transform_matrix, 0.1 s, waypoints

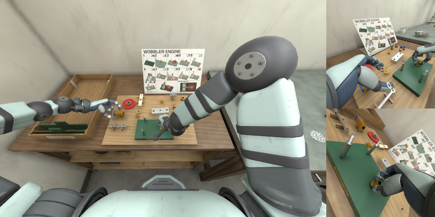R 412 8 53, 3 8 -100, 94 34 5, 10, tips 13 24 105, 20 47 105, 5 47 104, -8 36 48. L 443 242 144, -25 -67 -70, -94 35 0, 50, tips 13 -8 105, 20 -70 106, 5 -70 105, -8 -34 56. Base. Head 0 53. Camera 123 2 596, 61 0 -79, 0 -100 0
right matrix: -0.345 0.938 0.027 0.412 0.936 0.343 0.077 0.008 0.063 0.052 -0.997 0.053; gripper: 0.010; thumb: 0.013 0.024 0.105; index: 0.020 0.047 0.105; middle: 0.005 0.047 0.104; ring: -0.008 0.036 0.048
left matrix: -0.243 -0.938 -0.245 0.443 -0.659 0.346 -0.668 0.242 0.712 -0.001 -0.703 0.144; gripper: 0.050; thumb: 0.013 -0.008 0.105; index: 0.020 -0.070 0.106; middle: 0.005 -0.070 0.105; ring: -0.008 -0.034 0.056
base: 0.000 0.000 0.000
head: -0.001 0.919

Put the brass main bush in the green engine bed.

right matrix: -0.346 0.938 0.014 0.412 0.936 0.344 0.072 0.008 0.063 0.038 -0.997 0.040; gripper: 0.000; thumb: 0.012 0.033 0.103; index: 0.019 0.047 0.104; middle: 0.005 0.046 0.104
left matrix: -0.242 -0.938 -0.247 0.445 -0.659 0.346 -0.668 0.242 0.713 0.001 -0.702 0.143; index: 0.020 -0.071 0.106; middle: 0.005 -0.070 0.106; ring: -0.008 -0.035 0.055
head: -0.007 0.919
